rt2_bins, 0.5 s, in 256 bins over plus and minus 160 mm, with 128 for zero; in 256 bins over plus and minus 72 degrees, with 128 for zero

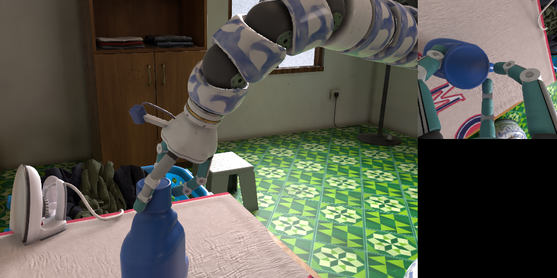R 998 -65 276, 27 -42 -87, -78 -63 6, 58, tips 0 -72 147, 17 10 147, -17 10 147. Camera 1183 558 557, -37 -88 -29, -92 39 0

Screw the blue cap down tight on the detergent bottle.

0 132 126 128 128 128 152 153 128 132 128 128 128 128 128 128 128
